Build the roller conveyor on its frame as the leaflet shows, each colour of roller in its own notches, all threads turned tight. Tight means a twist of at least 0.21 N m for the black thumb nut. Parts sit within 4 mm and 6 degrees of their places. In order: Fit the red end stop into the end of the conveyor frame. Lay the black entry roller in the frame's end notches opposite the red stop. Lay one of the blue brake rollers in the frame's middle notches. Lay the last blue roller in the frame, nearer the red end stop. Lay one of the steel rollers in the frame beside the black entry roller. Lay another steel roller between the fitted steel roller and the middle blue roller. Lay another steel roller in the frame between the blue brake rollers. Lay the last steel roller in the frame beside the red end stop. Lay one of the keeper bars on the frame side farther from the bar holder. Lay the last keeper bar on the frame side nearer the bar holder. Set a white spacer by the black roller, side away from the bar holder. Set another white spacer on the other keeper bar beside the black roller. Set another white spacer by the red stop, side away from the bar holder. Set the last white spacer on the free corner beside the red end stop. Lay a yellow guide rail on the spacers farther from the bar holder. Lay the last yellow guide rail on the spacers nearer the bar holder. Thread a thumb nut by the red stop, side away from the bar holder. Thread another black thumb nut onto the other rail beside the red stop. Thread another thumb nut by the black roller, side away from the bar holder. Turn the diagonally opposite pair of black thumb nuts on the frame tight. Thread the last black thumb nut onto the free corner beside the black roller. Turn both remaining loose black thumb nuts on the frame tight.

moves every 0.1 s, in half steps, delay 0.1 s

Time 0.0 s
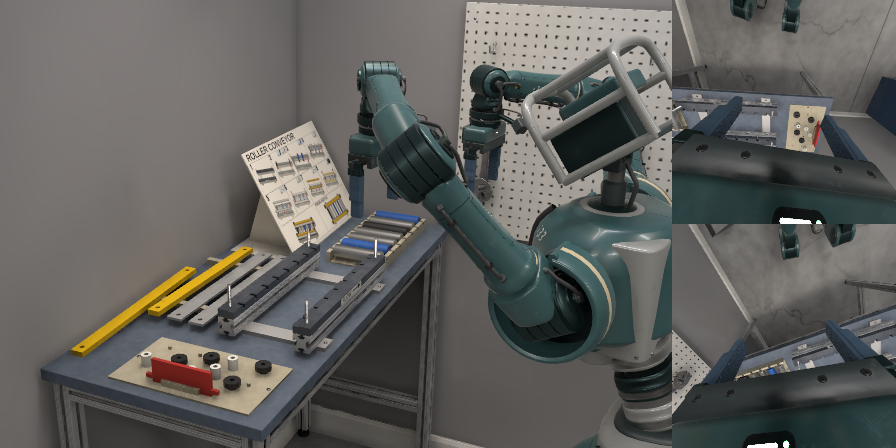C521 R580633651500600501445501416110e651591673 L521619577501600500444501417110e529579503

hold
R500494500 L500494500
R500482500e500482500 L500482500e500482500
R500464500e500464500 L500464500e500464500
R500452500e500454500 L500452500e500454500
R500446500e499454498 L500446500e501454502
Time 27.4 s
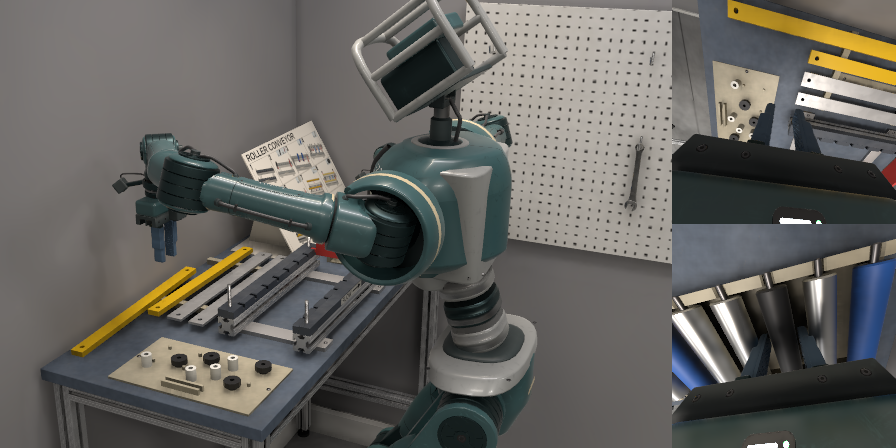C521 R540701760502600501539499592033e598621720 L421660617500600500541500591026e446599546

hold
hold
R500486500
R500464500
R500436500
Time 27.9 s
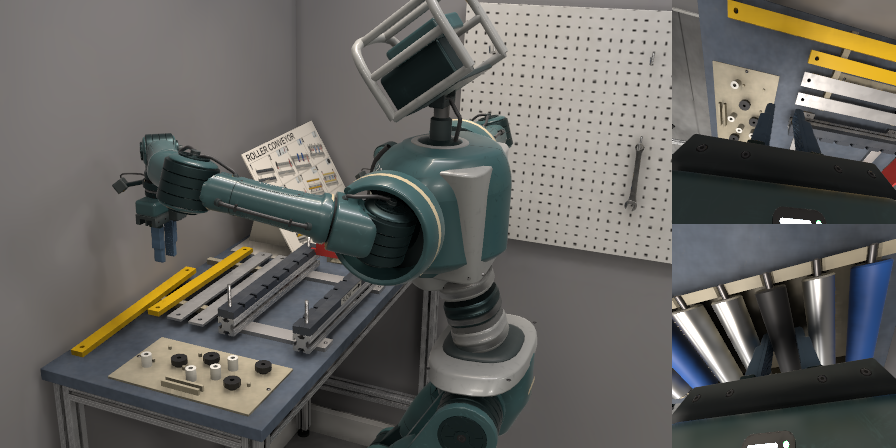C521 R540699760502600501539499592031e598621719 L421660617500600500541500591026e446599546

R499412498
R495400491
R487400477
R478416455
R469442431
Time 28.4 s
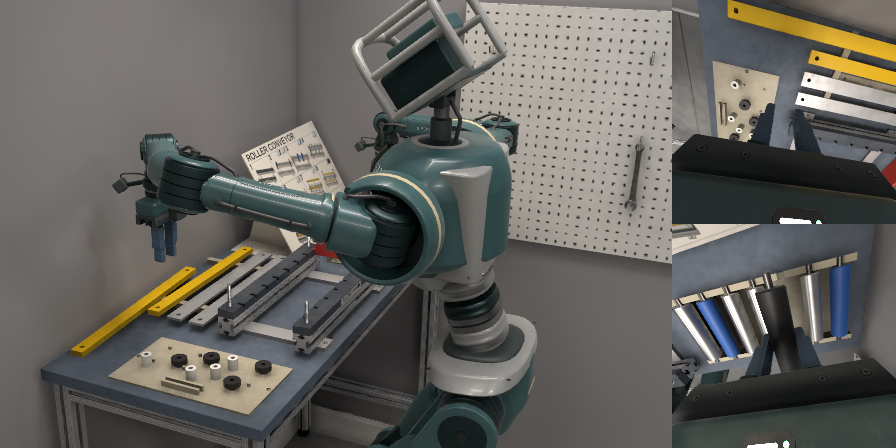C521 R537674754501600501539499592031e602622718 L421660617500600500541500591026e446599546

R459472413
R454494404
R453504403
R455508402
R455508402
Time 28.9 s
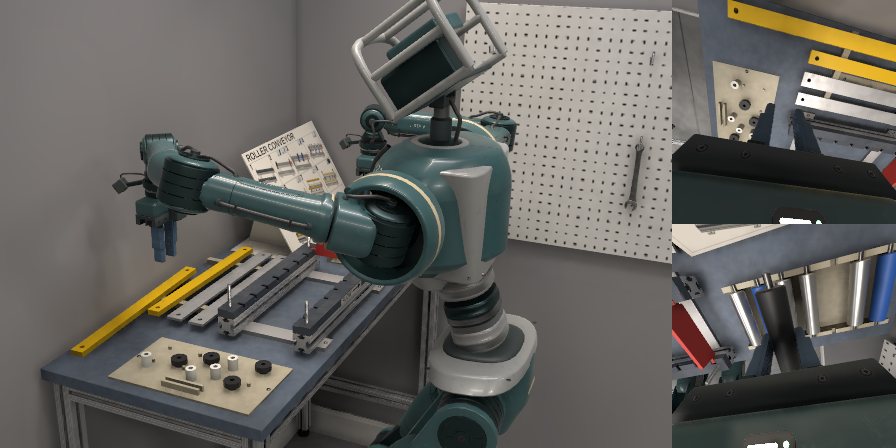C521 R526671730502600501539498592031e599620719 L421660617500600500541500591026e446599546

R453508403
R452508401
R452508401
R455508402e434470516
R456508403
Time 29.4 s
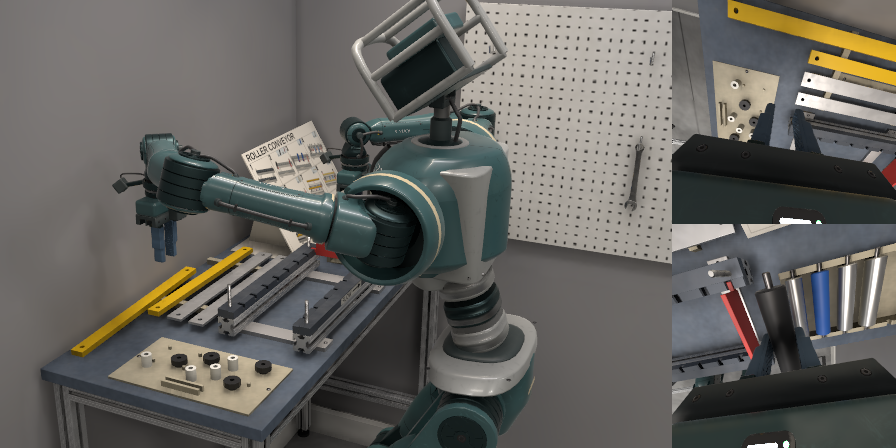C521 R513673703501600501539499592031e585614724 L421660617500600500541500591026e446599546

R454506404
R454508404
R454506404
R453506403
R453508403e381476479
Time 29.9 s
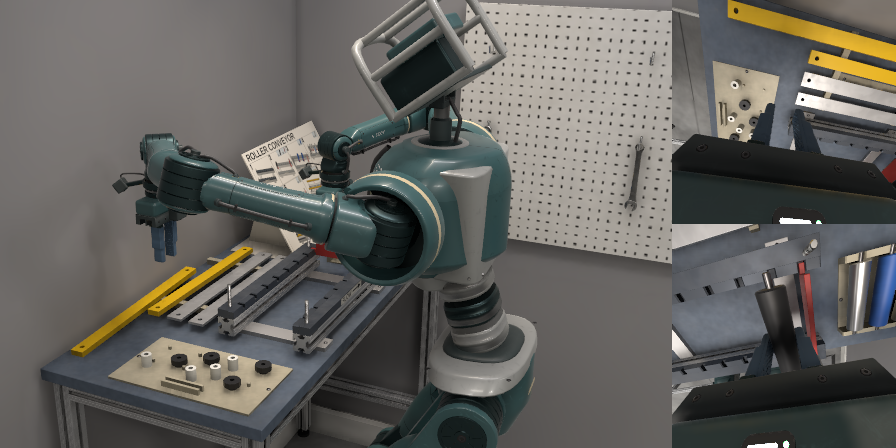C521 R501675677501600501539499592031e558607724 L421660617500600500541500591026e446599546

R453508403e380478468
R454508404e384484459
R454506404
R453506403
R453506403
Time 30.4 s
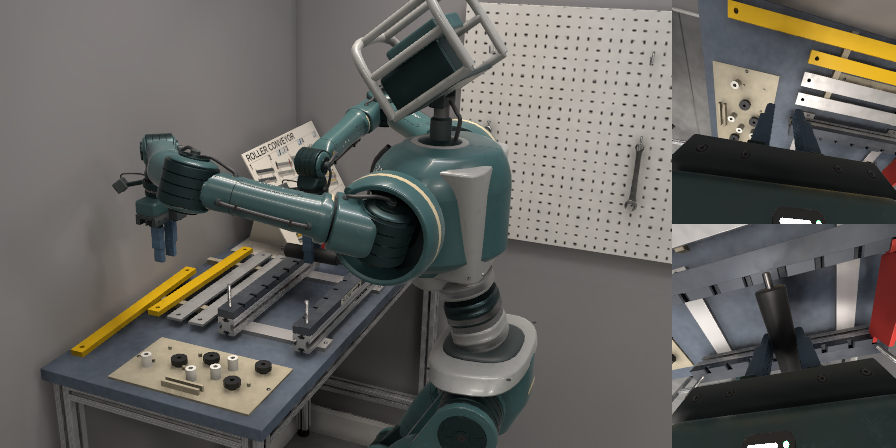C521 R489678651501600501539499592031e527603713 L421660617500600500541500591026e446599546

R454506404501500502500
R455508406
R457506414
R463506425e444502435
R469508435
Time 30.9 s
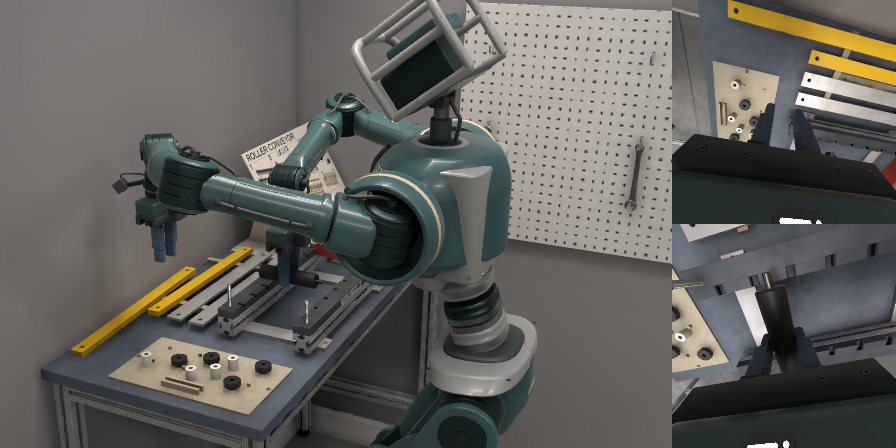C521 R478680627500600501539499592031e506605693 L421660617500600500541500591026e446599546

R472514440
R475520447
R481526461
R488528475
R494520489
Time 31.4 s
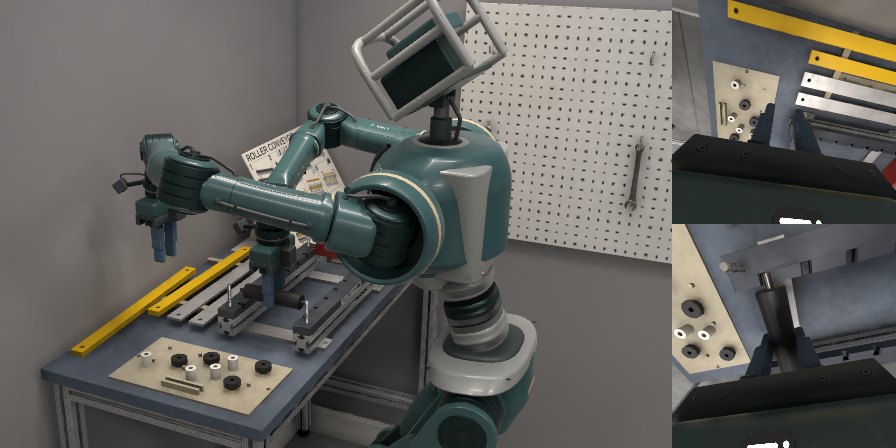C521 R472686615500600501539499592031e498609682 L421660617500600500541500591026e446599546

R499510498
hold
hold
R498500501
hold
R500500500
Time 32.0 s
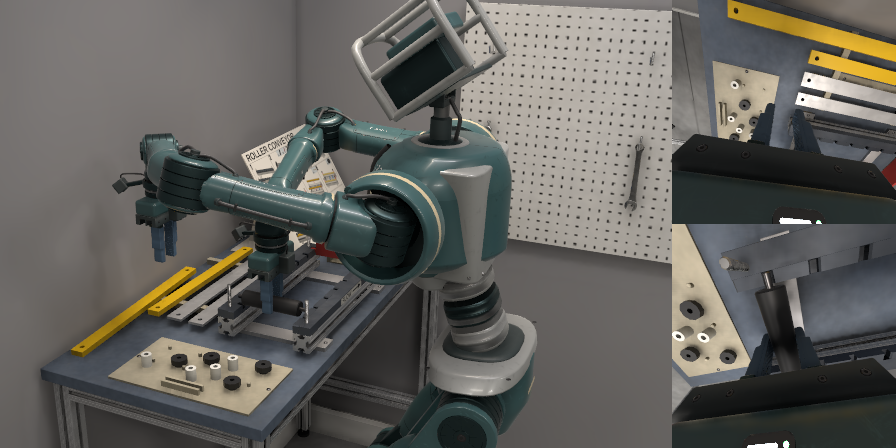C521 R472687614500600501539499592031e498610681 L421660617500600500541500591026e446599546

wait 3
R500502500
R502506499
R502508499
R502510499
R499510498498502501500
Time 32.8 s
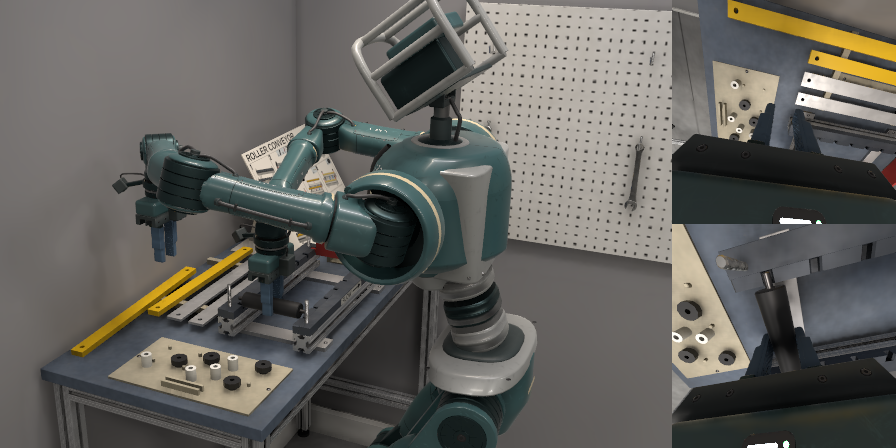C521 R472689614500600501539499592031e498611681 L421660617500600500541500591026e446599546

R499510498
R500510500
R500510500
R500510500
R500510500
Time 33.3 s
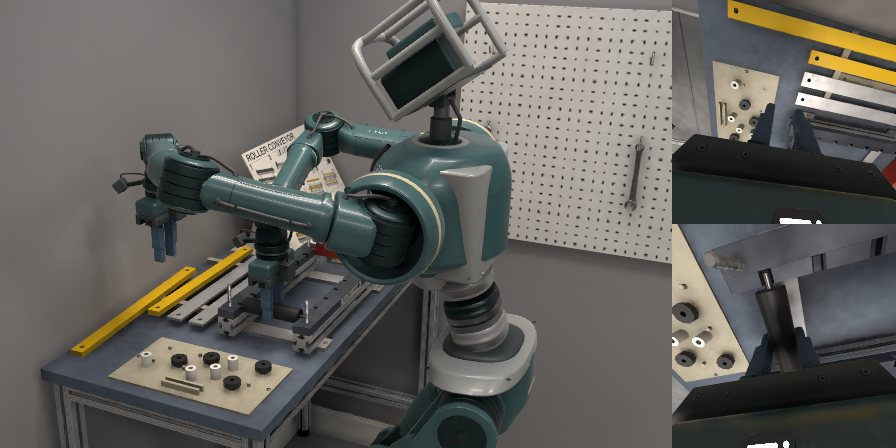C521 R472692614499600500540500592031e498613681 L421660617500600500541500591026e446599546

R500508500
hold
hold
R500500500
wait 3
R500500500500500500510
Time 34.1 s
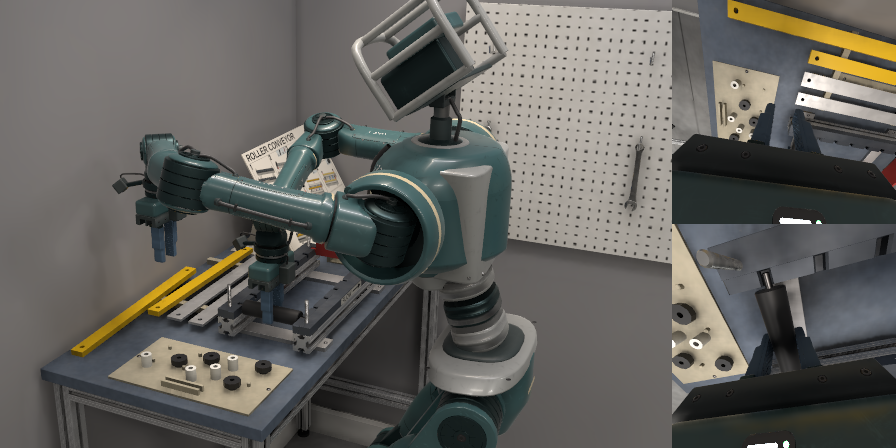C521 R472693614500600500540500592031e498613681 L421660617500600500541500591026e446599546

R500500500500500500507
hold
hold
R500492500
R500470500
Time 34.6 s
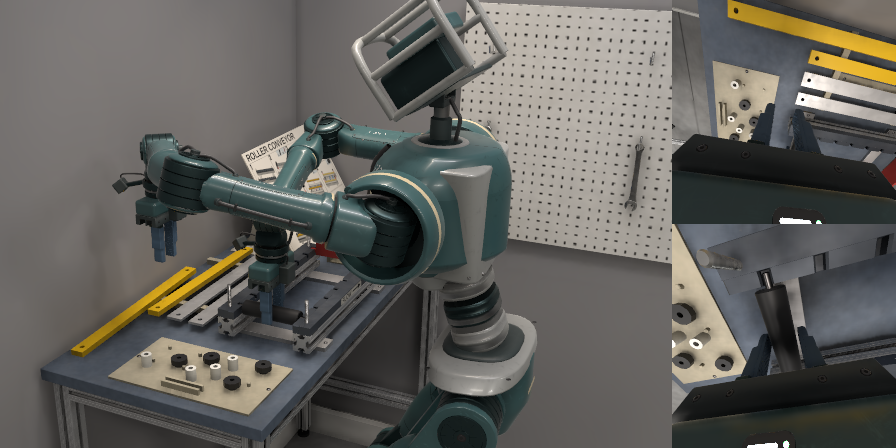C521 R472692614500600500540500592038e498613681 L421660617500600500541500591026e446599546

R501446506
R508430518
R516434537
R528456560
R540480581
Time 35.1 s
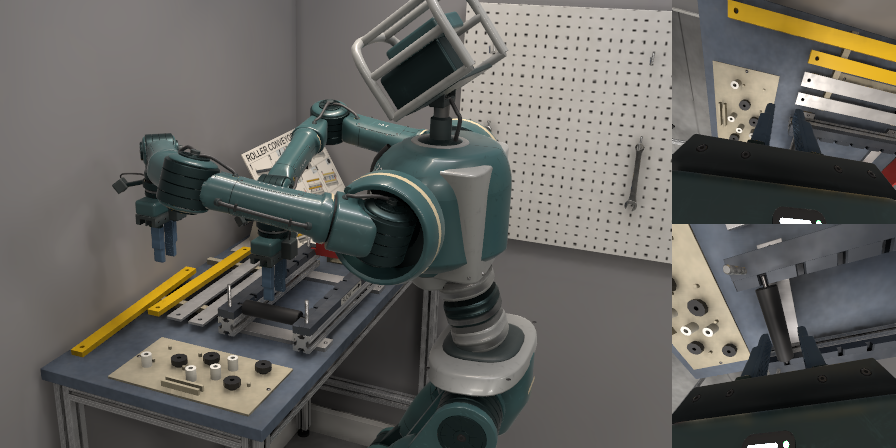C521 R474679618499600500540500592038e501605686 L421660617500600500541500591026e446599546

R546494596
R546500600
R549500601e584496574
R549500601e593496570
R548500599
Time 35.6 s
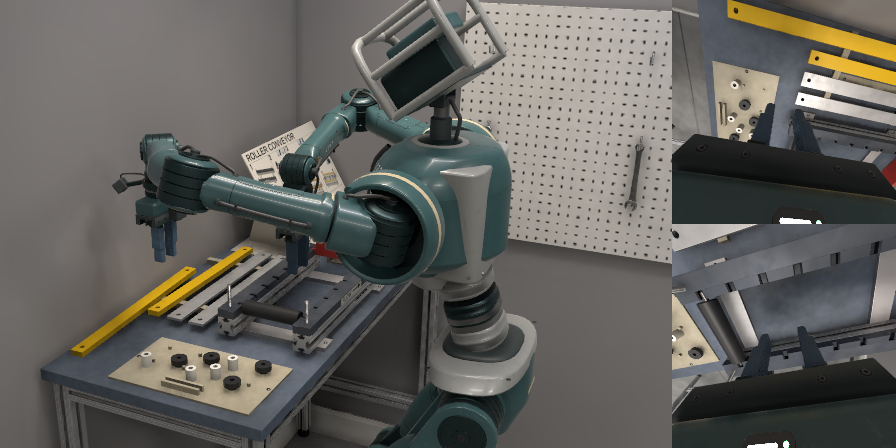C521 R487676645499600500540500592038e525603711 L421660617500600500541500591026e446599546

R549500601
R549498601
R549498601
R548500599
R546500600
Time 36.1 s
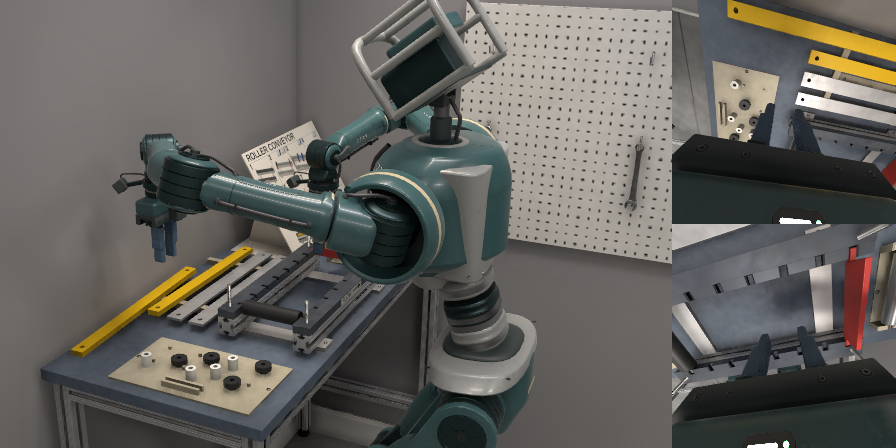C521 R498676670500600500540500592038e550606723 L421660617500600500541500591026e446599546

R547498602
R547498602
R549500601502500499500
R549500601
R547498602
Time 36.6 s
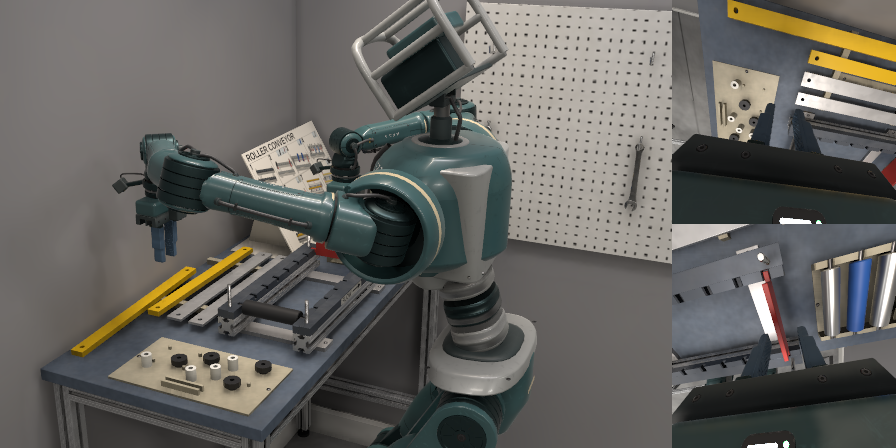C521 R512676700500600500540500592038e585615724 L421660617500600500541500591026e446599546

R546504600
R546516596
R539532583
R527548558
R515554531
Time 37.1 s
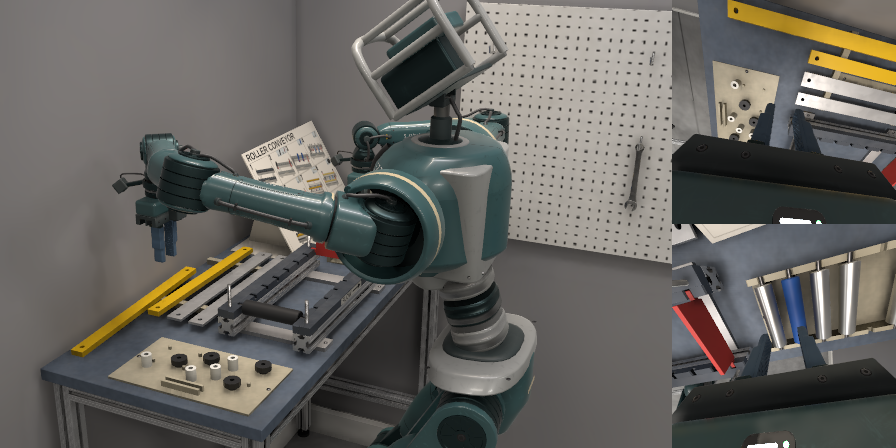C521 R524680724501600500540500592038e598619719 L421660617500600500541500591026e446599546

R505544513
R500528504
R500514500
hold
R499500498
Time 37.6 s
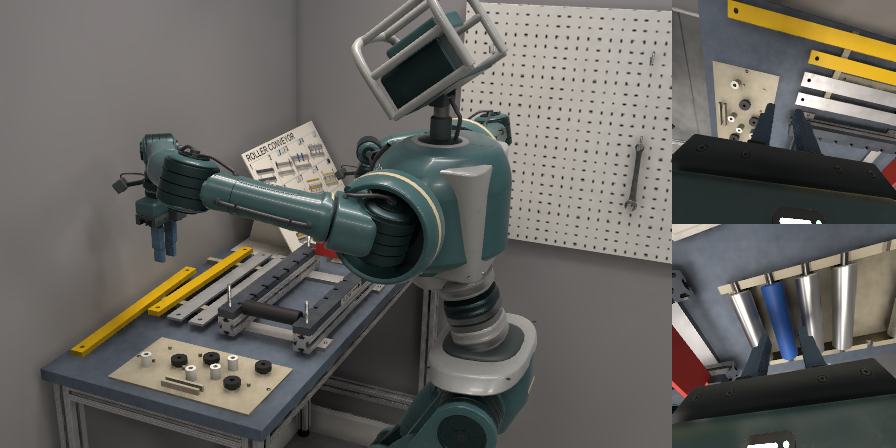C521 R525689727501600501540499592038e598619719 L421660617500600500541500591026e446599546

hold
hold
R497518499
R497538499
R500546500
R500544500
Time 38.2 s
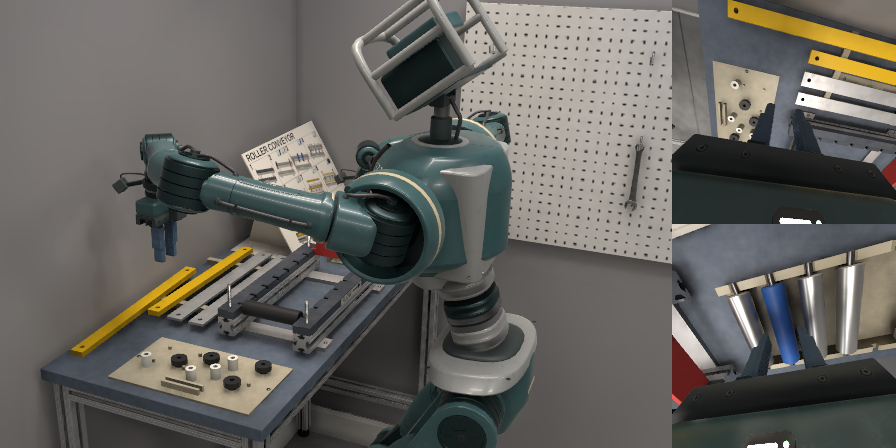C521 R525694727501600501540499592038e596619720 L421660617500600500541500591026e446599546

R500534500
R500524500
R500512500
hold
R500502500
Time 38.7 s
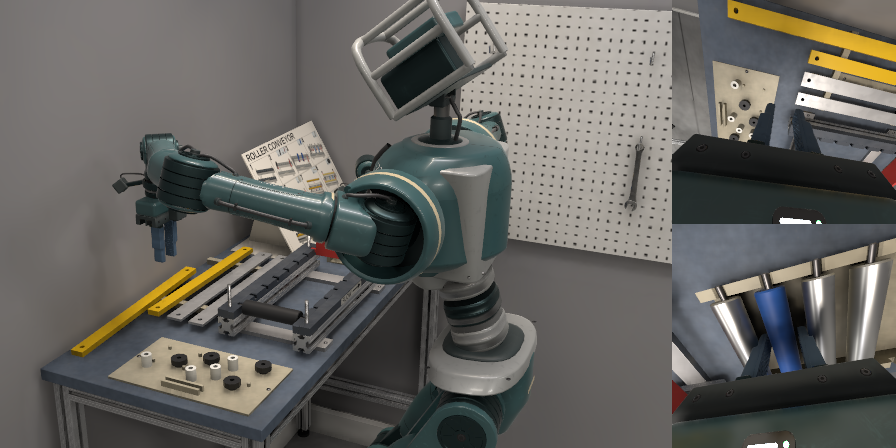C521 R525701727501600501540499592038e595619721 L421660617500600500541500591026e446599546

hold
hold
hold
R499498498499500498462
hold
R498500501
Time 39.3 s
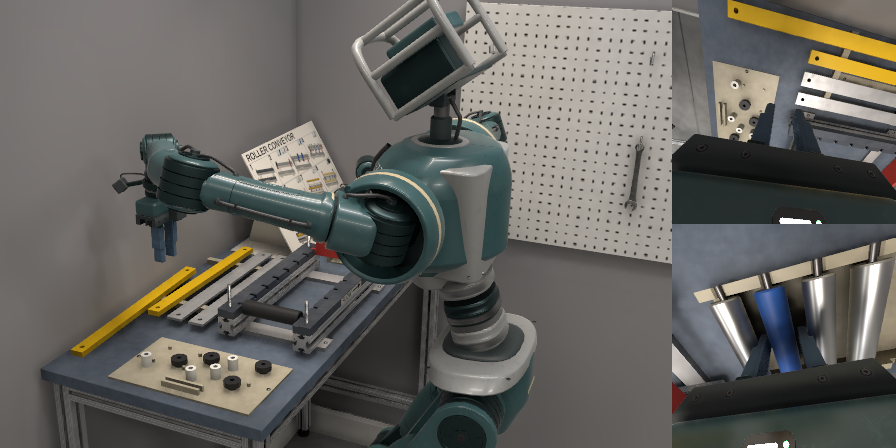C521 R525701727502600500540499592033e594619721 L421660617500600500541500591026e446599546

hold
R500488500
R500466500
R500438500
R500416500
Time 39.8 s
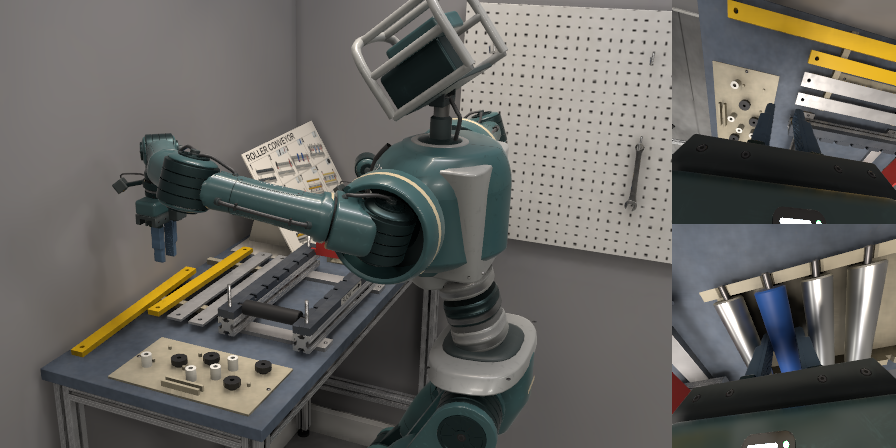C521 R525696727502600500540499592031e596619720 L421660617500600500541500591026e446599546

R496404493
R488402479500498500500
R480420459
R468446433500500500500
R460474415
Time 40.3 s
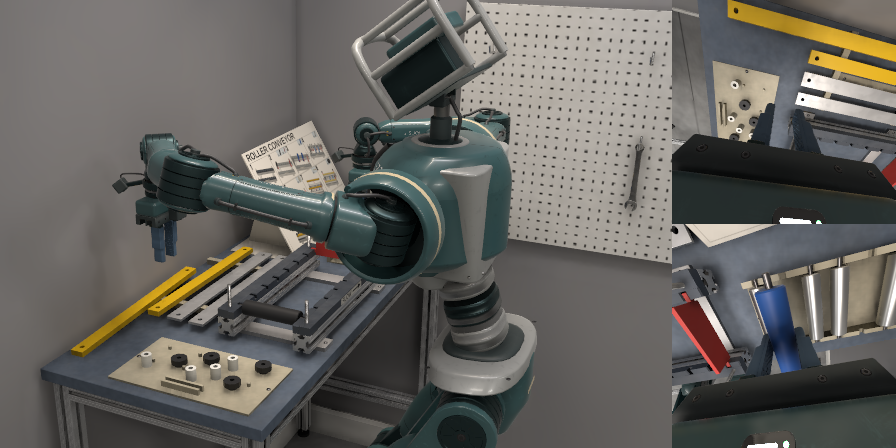C521 R521673720501600501539499592031e595618721 L421660617500600500541500591026e446599546

R456498408
R455510406e432482517
R455514406e425482516
R456514408e413480512
R456514408
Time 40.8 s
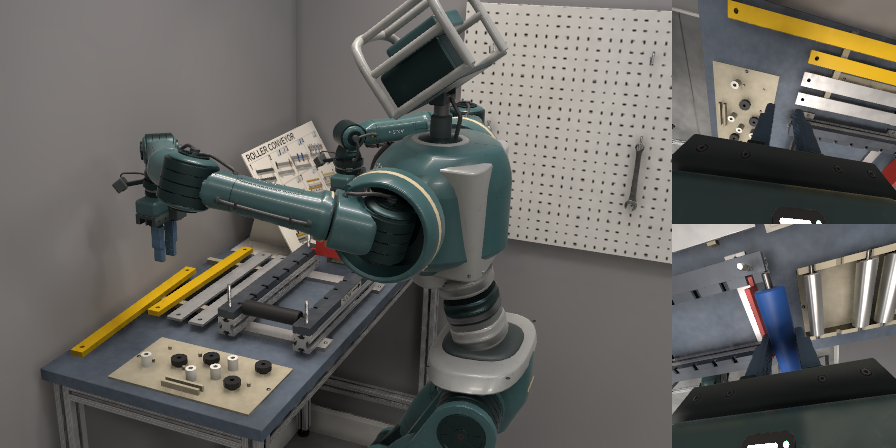C521 R510674696501600501540499592031e576613725 L421660617500600500541500591026e446599546

R453514407
R455514406
R456514408
R457512410
R459512418e400496473
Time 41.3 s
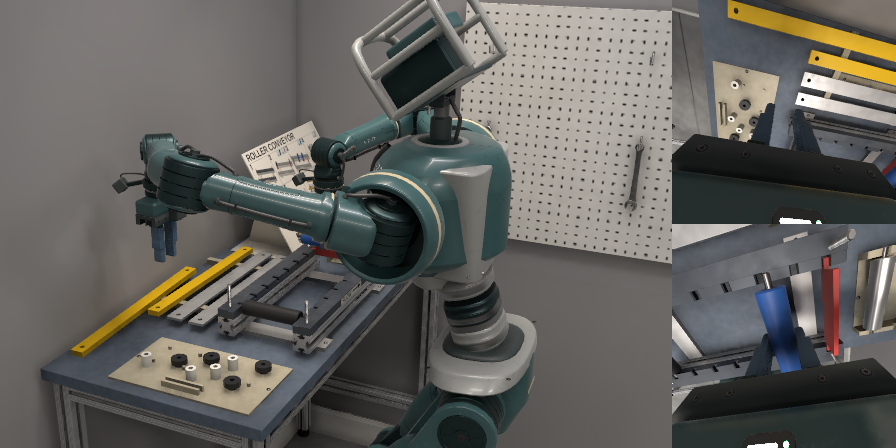C521 R498678671501600501540499592031e547611723 L421660617500600500541500591026e446599546

R465512428e415494469
R470514437
R472518440
R475524450
R482530464
